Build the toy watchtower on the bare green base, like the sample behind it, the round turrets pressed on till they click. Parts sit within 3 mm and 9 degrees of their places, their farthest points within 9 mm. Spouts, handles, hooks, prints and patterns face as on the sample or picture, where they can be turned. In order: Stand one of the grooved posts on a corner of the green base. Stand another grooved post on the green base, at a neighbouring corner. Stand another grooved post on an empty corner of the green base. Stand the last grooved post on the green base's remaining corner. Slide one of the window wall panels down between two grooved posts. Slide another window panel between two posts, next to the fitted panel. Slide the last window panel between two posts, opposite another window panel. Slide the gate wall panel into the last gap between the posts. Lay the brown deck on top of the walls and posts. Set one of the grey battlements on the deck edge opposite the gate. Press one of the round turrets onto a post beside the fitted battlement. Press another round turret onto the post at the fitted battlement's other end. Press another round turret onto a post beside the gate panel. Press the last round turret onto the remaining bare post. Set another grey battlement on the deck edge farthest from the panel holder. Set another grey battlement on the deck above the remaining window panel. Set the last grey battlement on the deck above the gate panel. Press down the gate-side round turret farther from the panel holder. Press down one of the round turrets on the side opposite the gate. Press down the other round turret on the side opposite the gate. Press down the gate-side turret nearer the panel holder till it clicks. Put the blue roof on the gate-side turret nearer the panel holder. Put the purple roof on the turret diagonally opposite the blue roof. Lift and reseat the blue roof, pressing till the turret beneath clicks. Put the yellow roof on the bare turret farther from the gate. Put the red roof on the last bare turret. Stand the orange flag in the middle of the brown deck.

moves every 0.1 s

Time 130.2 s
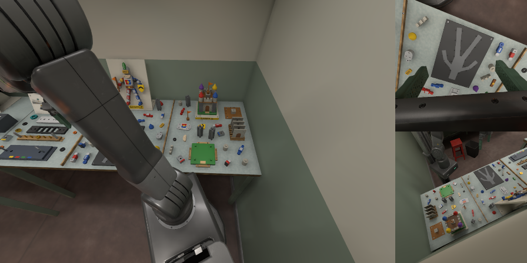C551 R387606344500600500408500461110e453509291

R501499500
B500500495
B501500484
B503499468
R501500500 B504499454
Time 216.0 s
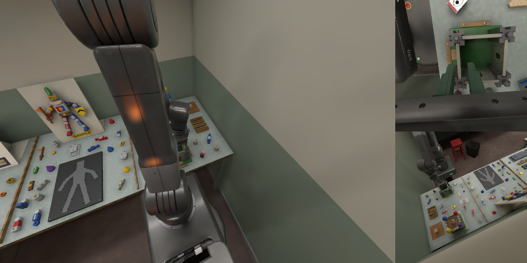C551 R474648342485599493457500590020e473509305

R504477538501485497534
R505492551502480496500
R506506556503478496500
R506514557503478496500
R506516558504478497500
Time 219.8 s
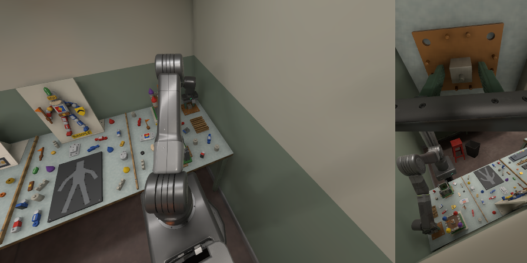C551 R484682455493598516408500461054e474565375

R499499499500500500466
hold
hold
hold
hold
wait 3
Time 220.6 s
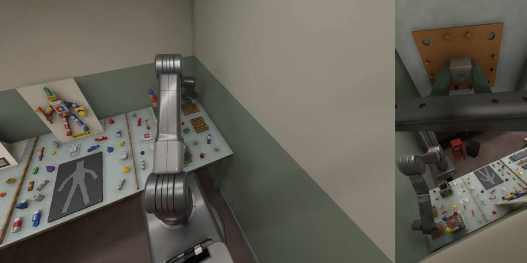C551 R484682455493598516408499461031e474566375

R500490499
R500479499
R500467497
R501460494
R503456486
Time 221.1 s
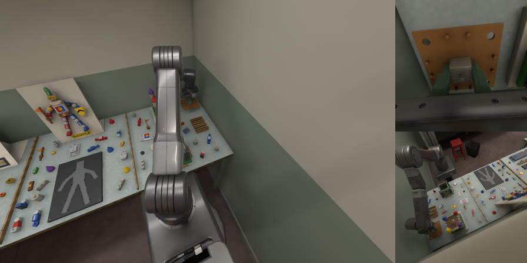C551 R484667453493598516408500461031e474557370

R505457475
R508466461
R510476450
R510483443
R509487439
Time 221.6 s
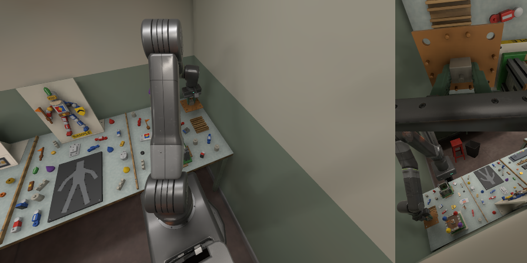C551 R489653429493598516408500461031e477536353

R506490437
R503490437
R498489438
R493489439
R488489439
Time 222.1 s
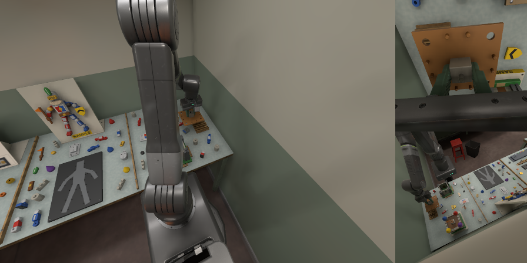C551 R489647395493598516408500461031e477519331

R485489439
R481489441
R476490442
R473490444500500500500
R472491447
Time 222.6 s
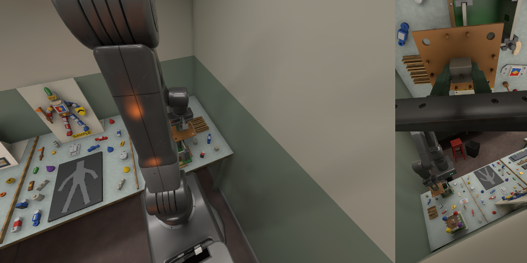C551 R477642364493598517408500461031e473509305

R475498454
R480506463
R487512477
R493514490
R497510498
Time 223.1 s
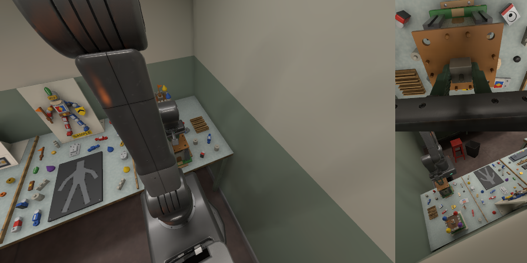C551 R469647349493598516408500461031e471507296

hold
hold
hold
hold
R500500500
R501500500
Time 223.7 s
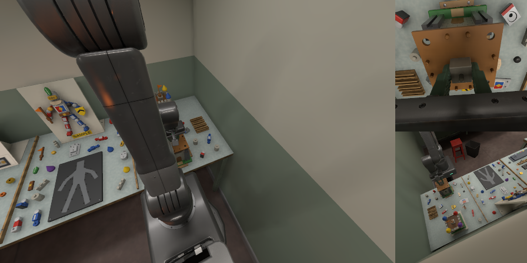C551 R469647350493598516408500461031e471507298

R501500500
hold
R500500500
hold
R500501500
R500505500
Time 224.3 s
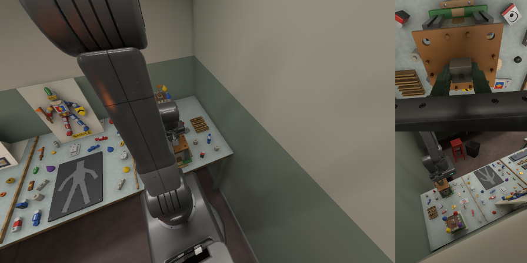C551 R469647350493598516408500461031e471507298

R500510500
R500511500
R500510499
R500508499
R500507500
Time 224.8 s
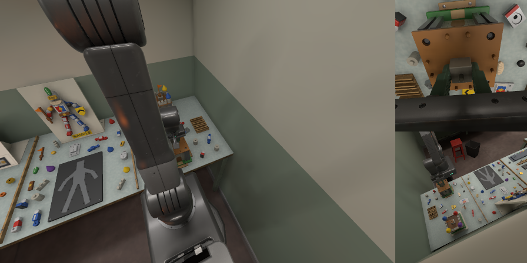C551 R469653350493598516408500461031e468509306

R501507500
R501509499
R500510500500501500500
R500509498
R501507498
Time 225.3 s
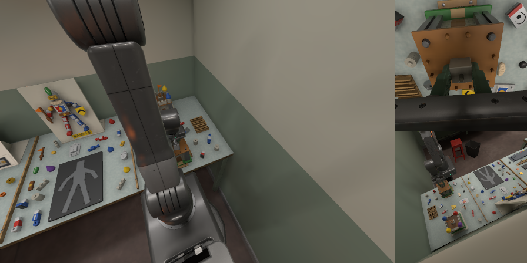C551 R469655351493598517408500460031e467511310

hold
R501507498499501500500
hold
hold
R501504498
R501503498499501500515
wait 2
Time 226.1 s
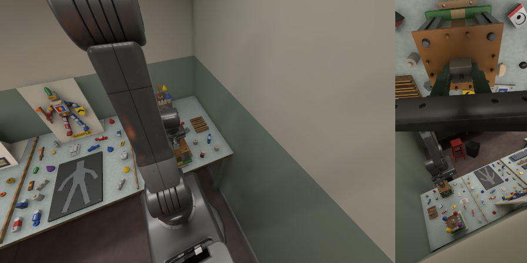C551 R469655350493598516408500461031e467511310

hold
hold
R500500500
R500497500
R500491499
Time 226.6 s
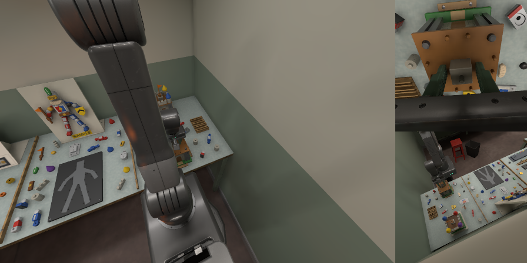C551 R470655350493599515408500461046e466511311

R500482499
R500472499
R500467500
R500470500
R500478500
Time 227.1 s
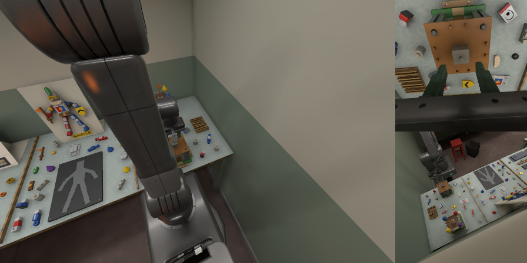C551 R469641350493599516408500461046e473506291

R500488500
hold
hold
hold
hold
hold
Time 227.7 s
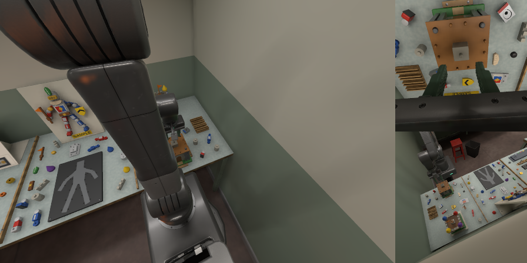C551 R470639350493599515408500461046e474506287

B500505500
B500514500
B500525500
B499535501
B499543501
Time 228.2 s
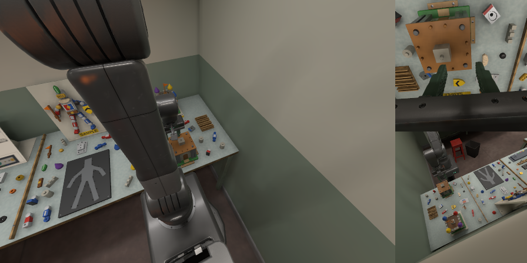C551 R469639350493599515408500461046e476506288

B500550500
R499500500 B500556500
B499561501
B499564501
B499566501
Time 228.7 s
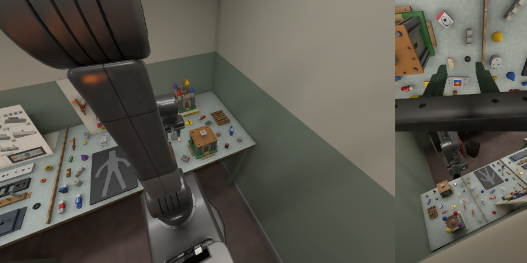C551 R469639350493599515408500461046e478506289

B499567501
B499566501
B500563500
B500559500
B499554501
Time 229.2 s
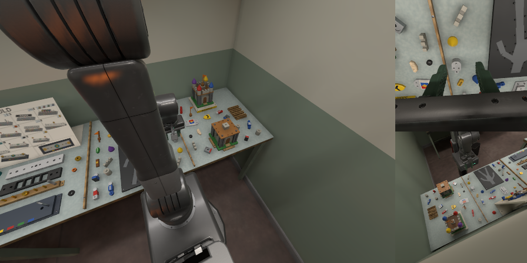C551 R470639350494599515408500461046e478506289

B499547501
B500538500
B500529500
B500520500
B500510500
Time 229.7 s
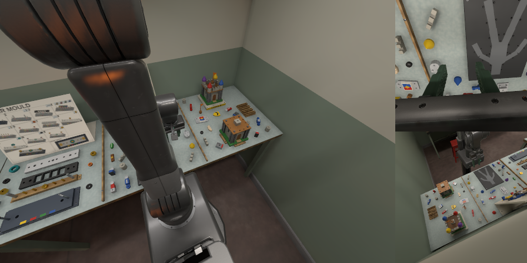C551 R470639350494599515408500461046e476506288

hold
hold
hold
hold
R498500500500500500520
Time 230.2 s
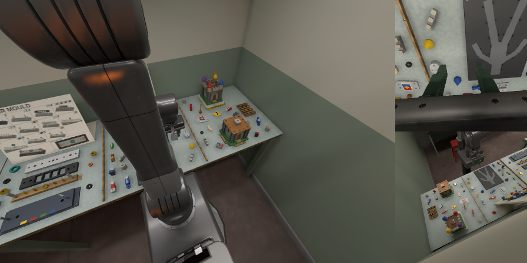C551 R469639350493599515408500461046e474506287

R491502502500502500500
R482504504501505500500
R471506506501508500500
R461507508502511501500
R452510510502514501500
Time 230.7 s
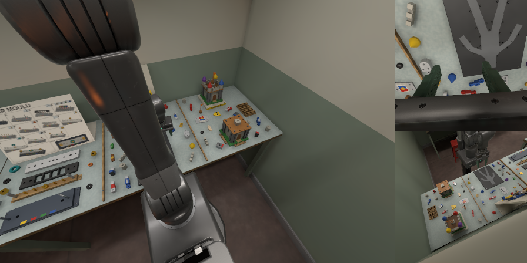C551 R455642353496598518403501475066e469507293

R445512512502515501500
R442513515503516501500
R442513517503517501500
R443513520503517501500
R445514523503517501500
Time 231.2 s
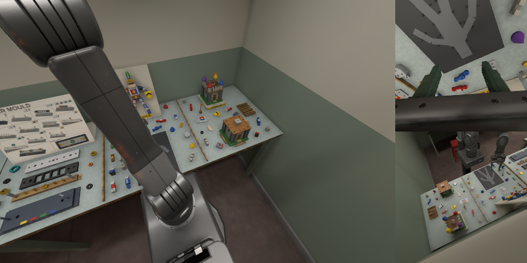C551 R424649363503597524400501507066e448513306

R448515527503517501500
R450516530503517501500
R453516534503517500500
R456516536503517500500
R458517539503517500500
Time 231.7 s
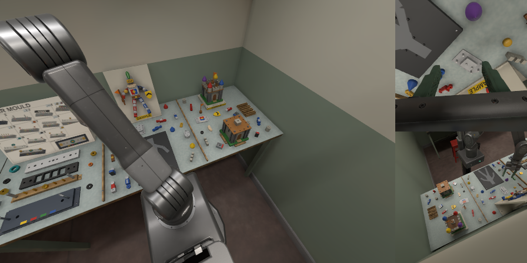C551 R397659381512596526408500539066e426528319

R460517541503516499500
R463517542502516499500
R466516542502516499500
R470514538502514499500
R474512533502511500500
